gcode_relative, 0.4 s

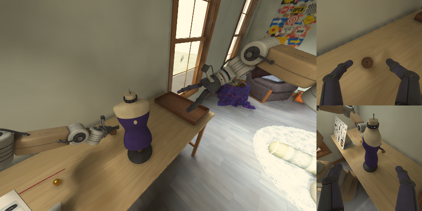R 499 -113 400, -7 82 -57, 100 7 -2, 126, tips 0 -75 146, 0 74 147. L 610 328 103, 78 14 -61, 18 -98 0, 82, tips 0 50 146, 0 -49 147. Base. Camera 110 0 645, 81 0 -58, 0 -100 0

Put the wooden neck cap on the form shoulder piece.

T2 G91 G1 X-1.4 Y9.9 Z-36.3 A0.6 B-1.8 C2.8 S82.0
